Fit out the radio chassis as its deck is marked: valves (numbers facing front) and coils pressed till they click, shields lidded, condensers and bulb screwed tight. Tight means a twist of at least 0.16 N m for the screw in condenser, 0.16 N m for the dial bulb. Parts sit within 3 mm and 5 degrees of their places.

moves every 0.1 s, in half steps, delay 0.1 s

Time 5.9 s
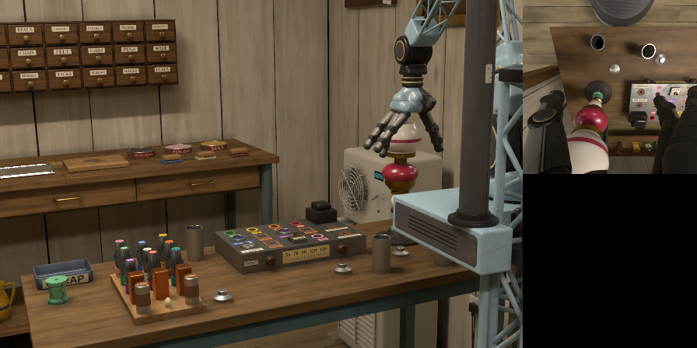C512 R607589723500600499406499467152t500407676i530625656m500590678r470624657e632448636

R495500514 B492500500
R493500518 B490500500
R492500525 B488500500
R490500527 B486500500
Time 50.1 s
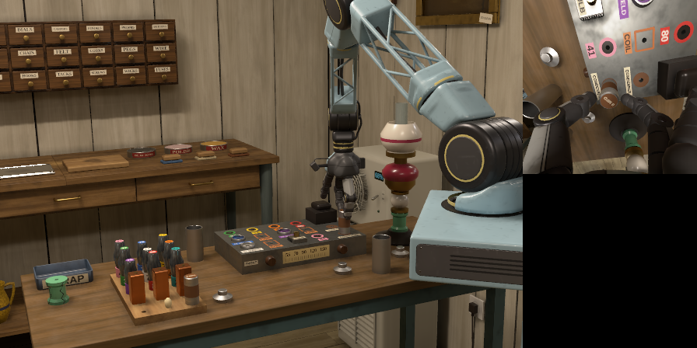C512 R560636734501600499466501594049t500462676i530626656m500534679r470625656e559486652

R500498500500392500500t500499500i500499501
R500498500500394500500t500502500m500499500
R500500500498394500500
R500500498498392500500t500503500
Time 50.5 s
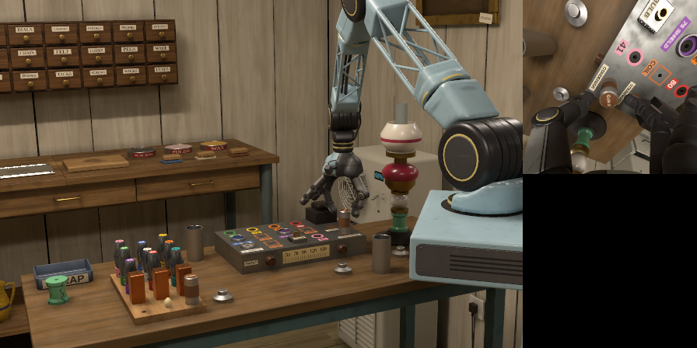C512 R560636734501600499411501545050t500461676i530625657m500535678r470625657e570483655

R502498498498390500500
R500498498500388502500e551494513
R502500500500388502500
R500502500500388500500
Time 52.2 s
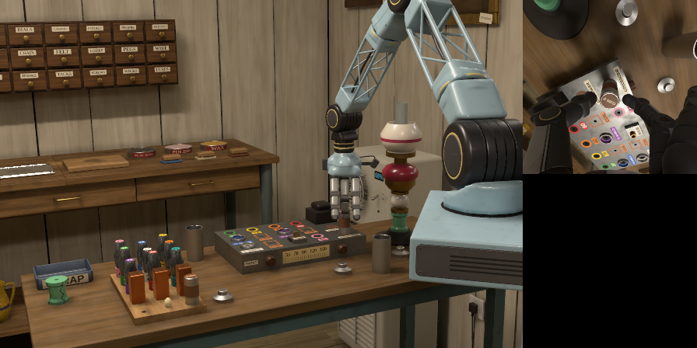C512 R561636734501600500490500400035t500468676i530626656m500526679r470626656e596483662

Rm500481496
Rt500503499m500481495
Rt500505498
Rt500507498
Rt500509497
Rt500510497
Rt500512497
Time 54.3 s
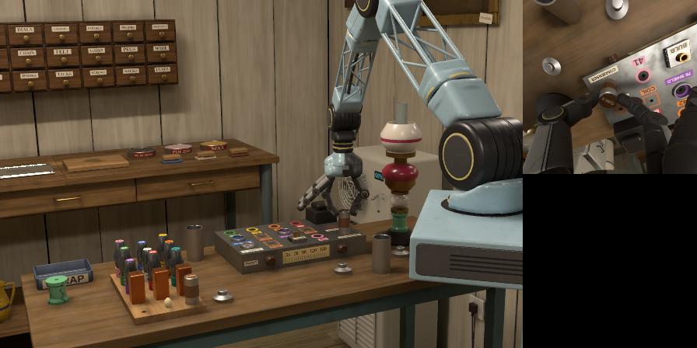C512 R560636734500600499404500529029t500470676i530626655m500522680r470626656e571483655

R504502500500610498500t500506500
R504502498500610500500t500508499
R504504498500608500500t500510498
R504504496500608498500t500512496
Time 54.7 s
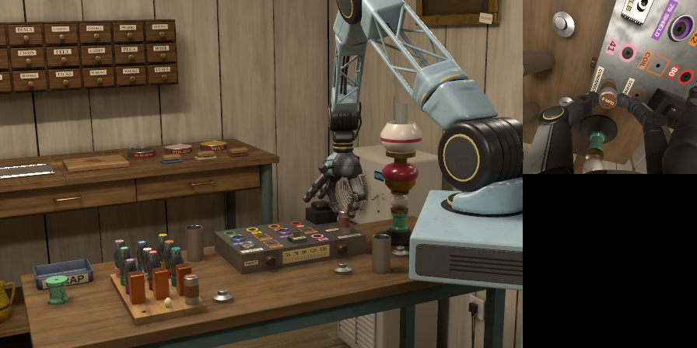C512 R560636735500600499451500587029t500470677i530626655m500522680r470626656e561485652

R504504496500594498500e447520485
R502504496500574498500
R502504496500546500500t500501499
hold
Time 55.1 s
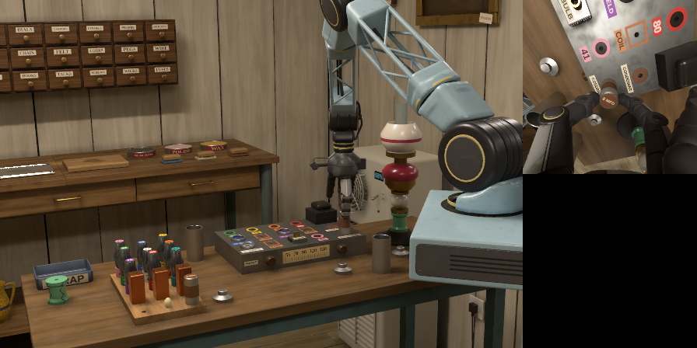C512 R560636735500600500509500600029t500471676i530626655m500523680r470626656e553488650

Rt500502499
Rt500504498
Rt500507498
R502502496t500505499m500489497
R500500498t500501500m500497499
R500500500t500499500m500501500
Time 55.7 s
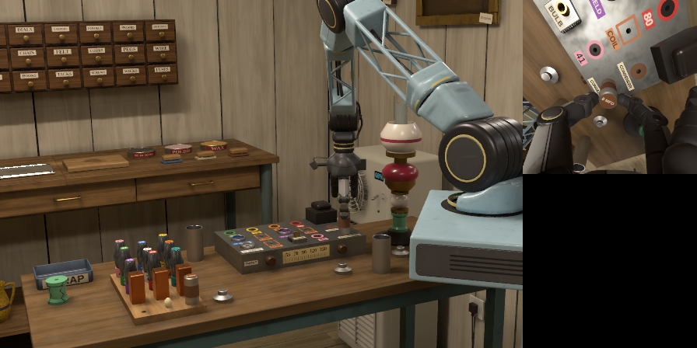C512 R560636735500600500513500599030t500469676i530626655m500522680r470626656e553488650

Rt500499500
Rt500499500m500501500
Rt500498500
R500498500500494500500t500496500m500503500
R500498500500474500500t500493500i500499501m500509499
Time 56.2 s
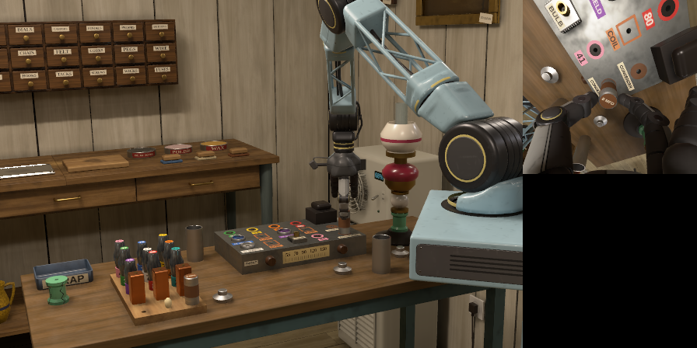C512 R560636735500600499513501599034t500467676i530626655m500525680r470626656e553489650

R500498500500450500500t500492500m500511498r500499501
R500500498500422500500t500495500m500508499
R500500498500402500500t500498500i500499501m500504499
R500500498500394500500t500501500m500501500
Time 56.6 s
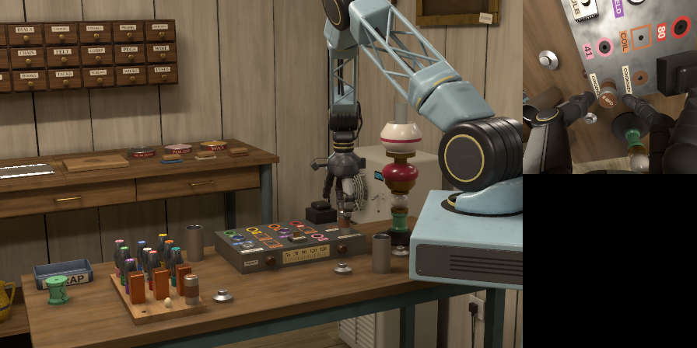C512 R560636735500600500472501596051t500460676i530626656m500534679r470625656e560486652

R500498500500394500500t500502500e545488513
R500500500500394500500t500503500m500499500
R500500498498392500500t500503500
R502500498498392500500
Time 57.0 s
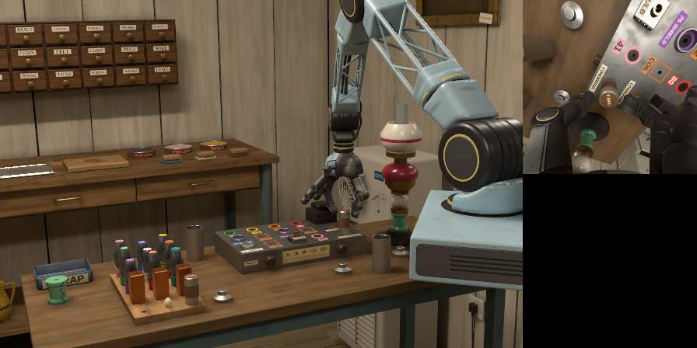C512 R560636734501600500413501550049t500462676i530625657m500534678r470625656e570483655

R502498500500390500500
R500500498500388500500
R500500498500388500500
R502500498498388500500
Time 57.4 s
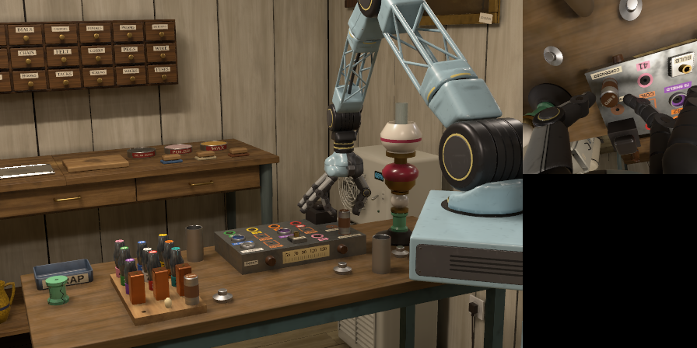C512 R560636734501600500403501474048t500463676i530625657m500534678r470625657e581482658

R500500500498388500500
R502500500500390500500e549502515
R502500498500392500500
R500500498500408500500
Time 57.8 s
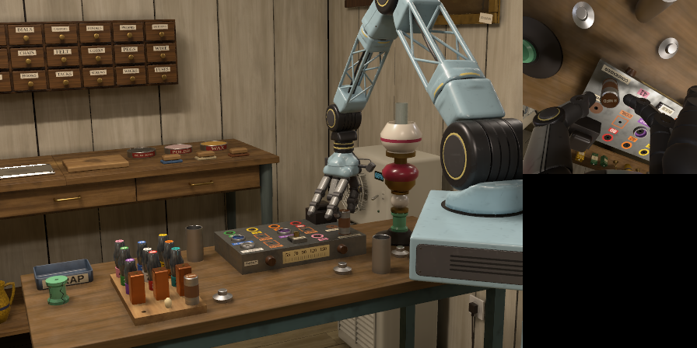C512 R561636734501600500450500413047t500463676i530625657m500534678r470625657e592482661

R500500498498432500500
R500500500498462500500
R500500500
hold
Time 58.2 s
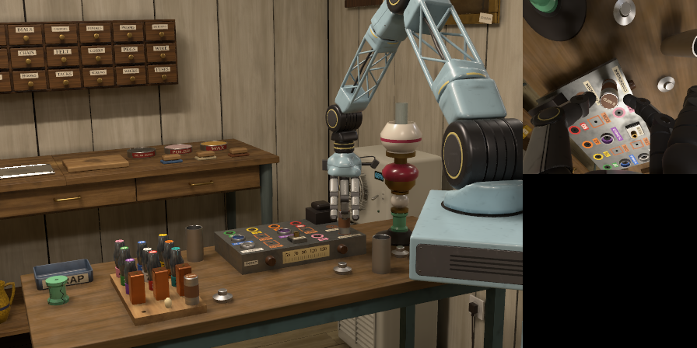C512 R561636734501600499491499400047t500463676i530625657m500534678r470625657e596483663

hold
hold
Rt500508500i500501499m500485501r500501499
Rm500483499
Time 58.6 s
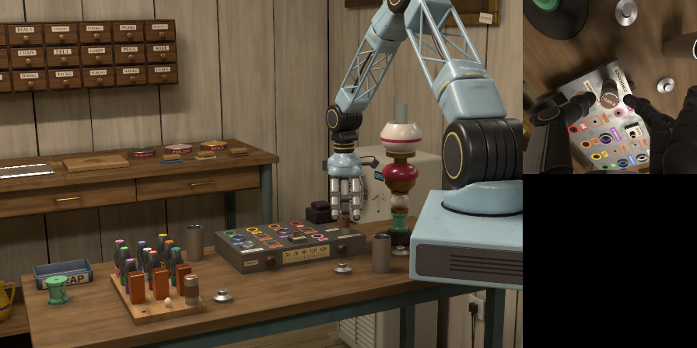C512 R561637734501600499490499400044t500464676i530625657m500532679r470625656e596483663

Rm500482498
Ri500501499m500480496
Rt500503499m500479494
Rt500505499
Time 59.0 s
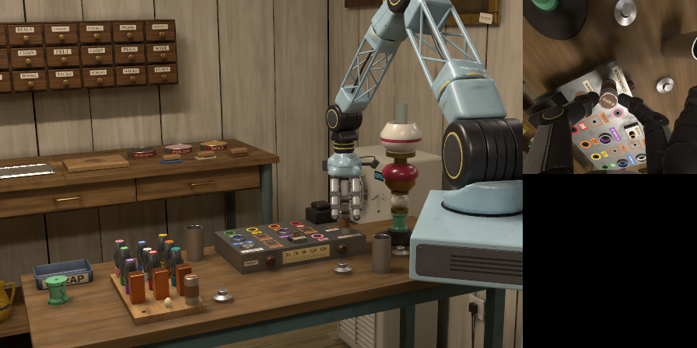C512 R561636733501600499490499400030t500469677i530626655m500522680r470626656e596483662

Rt500507498
Rt500509497
Rt500511496
Rt500513496
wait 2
R500500504502522500500
R500500504502548500500
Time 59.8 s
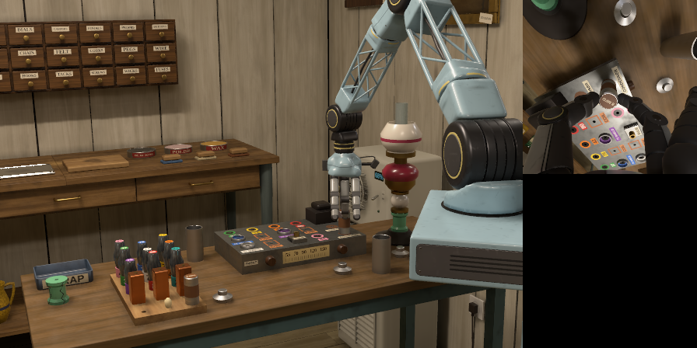C512 R561637733501600498490499401029t500470676i530626655m500522680r470626656e596483663

R498500502502578500500
R498500502502600500500
R500500504502612500500
R500500504502614500500e439498482
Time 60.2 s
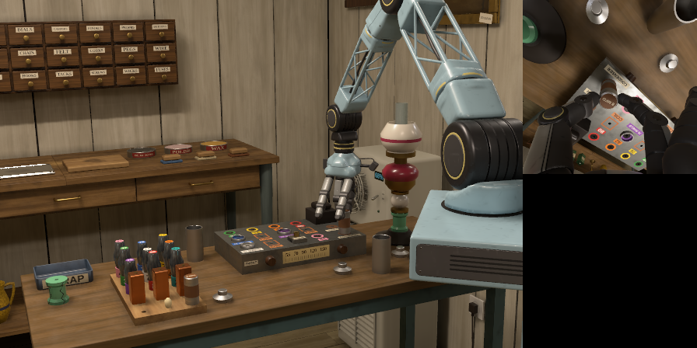C512 R560637733500600498437499422029t500470676i530626655m500522680r470626656e588482660

R500500504502614500500
R500500502502614498500
R502500502502614498500
R502502502502614498500t500502500
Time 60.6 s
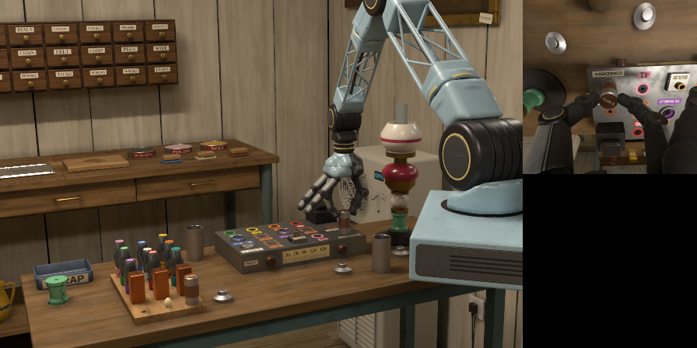C512 R560637734500600499400500490029t500470676i530626655m500522680r470626656e576482657

R502502502502612498500
R504502502500610498500t500503500
R504502500500608498500t500506499
R506502498500608498500t500509498
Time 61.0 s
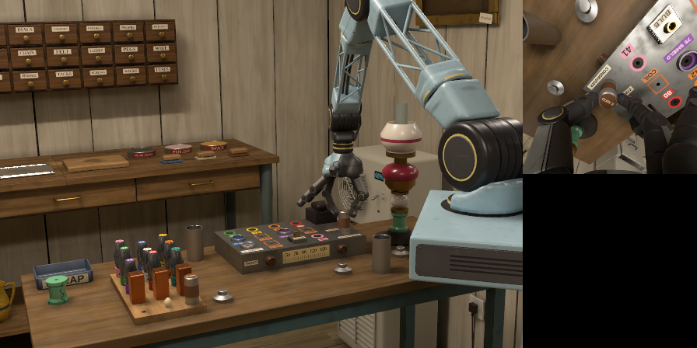C512 R560637734500600499422500563030t500469677i530626655m500521680r470626656e566484654

R506502498500608500500t500511497e443516484
R504502496500608500500
R504502496500594498500
R504502496500574498500t500503499
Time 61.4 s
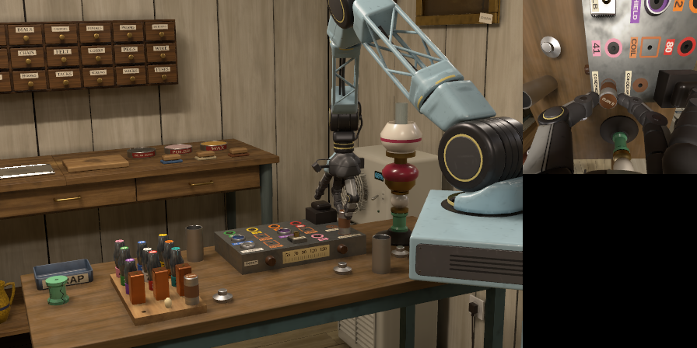C512 R560636735500600500486500599029t500470676i530626655m500522680r470626656e555488651

R502502496500546498500t500504498
Rt500505498
Rt500507497
R502502494t500509497
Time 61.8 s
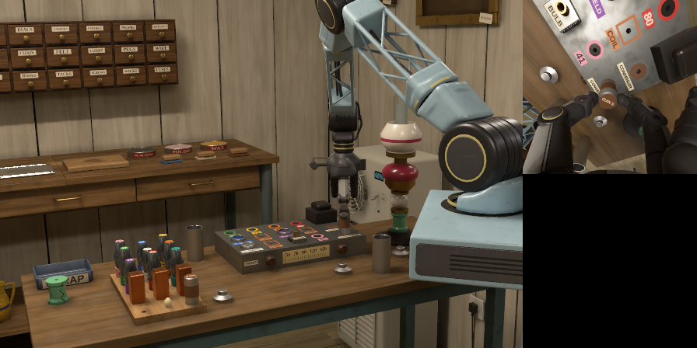C512 R560637735501600500513500599029t500469676i530626655m500522680r470626656e552489650

Rt500511497
Rt500507498m500487496
R502500498t500501500m500497499
R502498500t500499500m500499500
Rt500498500m500500499
R500500500m500501500
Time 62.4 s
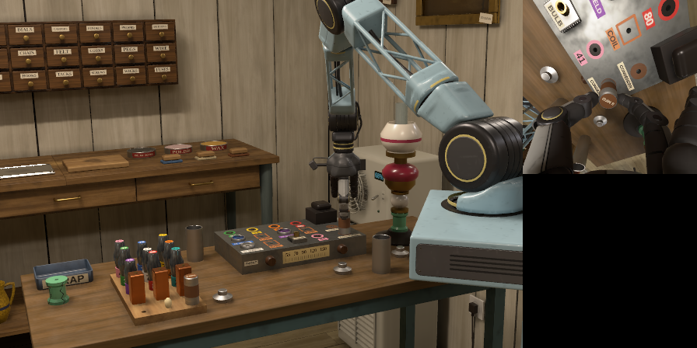C512 R560636735501600500513500599033t500468676i530626655m500524680r470626656e552489650

Rt500499500
R500500500500494500500t500496500m500503500
R500500500500474500500t500493500i500499501m500508499
R500500500500448500500t500491500m500511498r500499501
R500500498500422500500t500494500
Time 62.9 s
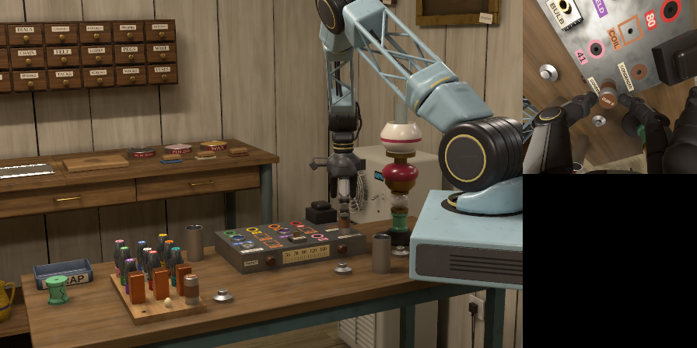C512 R560637735501600500501500600042t500463676i530626656m500528679r470626656e555488651

R500498498498404500500t500498500i500499501m500504499
R500498498498394500500t500501500
R500500500498390500500t500502500
R500500500500390502500t500503500e551488515
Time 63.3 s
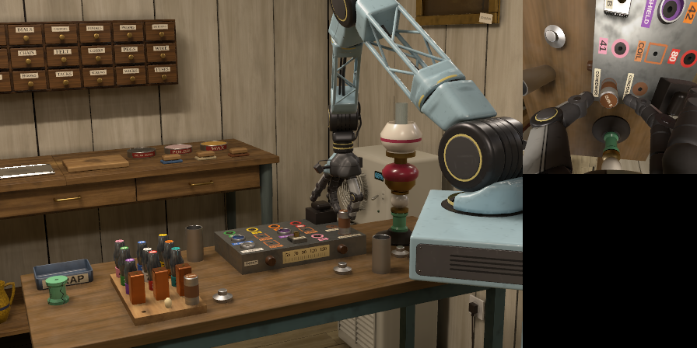C512 R560637735501600499438501578051t500460676i530625657m500534678r470625656e565485654

R500500498500390502500t500503500
R500500498500390500500
R500498498500390500500t500502500
R500498500498392500500
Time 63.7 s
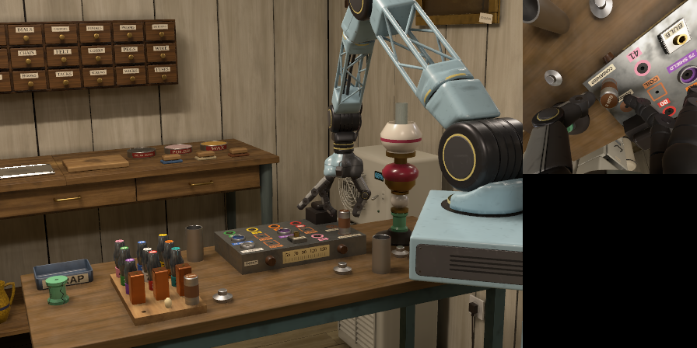C512 R560637734501600500401501511049t500463676i530625657m500534678r470625656e575483656

R502500498498392500500
R502500498500392500500
R502500498500390500500
R502500500500390500500
